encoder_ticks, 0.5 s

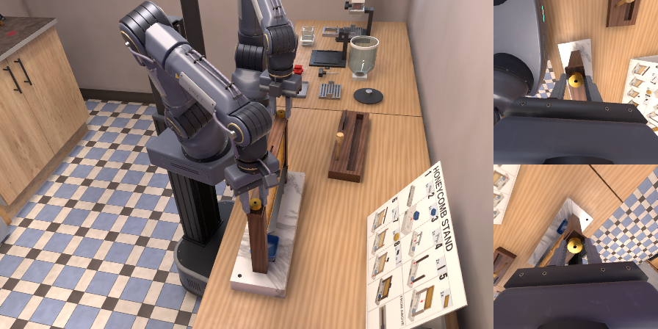R joints 22 8 0 97 -20 69 -164, 384 -411 319, 0 0 -100, -53 -85 0, 35. L joints -78 29 -31 106 1 64 139, 287 -56 322, 1 0 -100, 100 3 1, 35. Torso joints 578. Base. Camera 696 -938 981, -39 64 -66, 88 47 -6
2295,2139,2048,3151,1819,2829,187,35,1165,2376,1698,3250,2059,2774,3633,35,578,0,0,2048

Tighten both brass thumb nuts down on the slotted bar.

2294,2141,2047,3149,1819,2830,193,17,1166,2377,1699,3249,2060,2775,3633,21,578,0,0,2048
